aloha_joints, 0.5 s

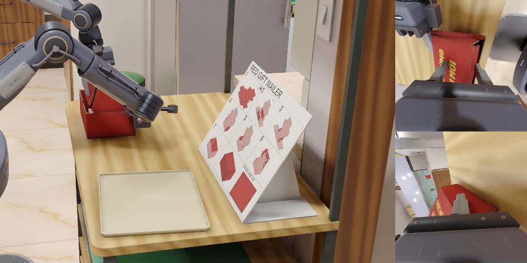R joints -16 54 -24 77 70 74 -35, 570 8 57, 0 91 -42, 0 -42 -91, 0. L joints -47 31 -20 88 -12 65 -56, 463 21 133, 14 0 -99, -99 -1 -14, 67. Torso joints 384. Base. Camera 257 -1865 816, 24 88 -40, 97 -25 3
[-0.824, 0.543, -0.344, 1.543, -0.217, 1.141, -0.971, 0.61, -0.273, 0.947, -0.422, 1.342, 1.216, 1.289, -0.613, 0.00, 0.384, 0.000, 0.000, 0.000]

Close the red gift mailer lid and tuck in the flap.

[-0.893, 0.511, -0.386, 1.711, -0.323, 0.913, -0.862, 0.85, -0.274, 0.946, -0.421, 1.345, 1.217, 1.288, -0.615, 0.00, 0.384, 0.000, 0.000, 0.000]
